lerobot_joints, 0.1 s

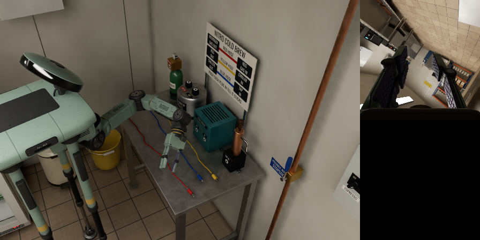R joints -21 87 74 112 34 67 20, 420 -373 180, -74 -51 -44, 67 -50 -55, 41. Torso joints 581. Base. Camera -150 -1153 1328, 47 58 -67, 78 -63 0
{"j1.pos": -21.3, "j2.pos": 87.2, "j3.pos": 74.5, "j4.pos": 112.4, "j5.pos": 34.4, "j6.pos": 67.2, "j7.pos": 20.3, "grip.pos": 34, "t1.pos": 580.8, "forward.pos": 0.0, "left.pos": 0.0, "turn_left.pos": 0.0}

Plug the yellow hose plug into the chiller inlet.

{"j1.pos": -26.8, "j2.pos": 82.4, "j3.pos": 78.9, "j4.pos": 116.9, "j5.pos": 33.4, "j6.pos": 50.7, "j7.pos": 9.1, "grip.pos": 30, "t1.pos": 580.5, "forward.pos": -0.1, "left.pos": 0.0, "turn_left.pos": 0.0}
